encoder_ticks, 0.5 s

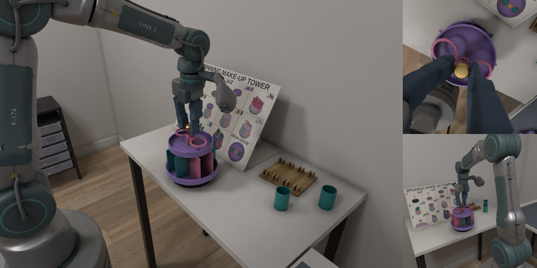R joints 0 9 105 0 66 163, 492 0 976, 0 1 -100, 28 -96 -1, 27. Torso joints 21. Base. Camera 98 -618 1370, 49 72 -49, 82 -57 -2
2051,2150,3244,2052,2798,3908,27,21,0,0,2048

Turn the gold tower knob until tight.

2050,2152,3240,2051,2801,3883,38,21,0,0,2048
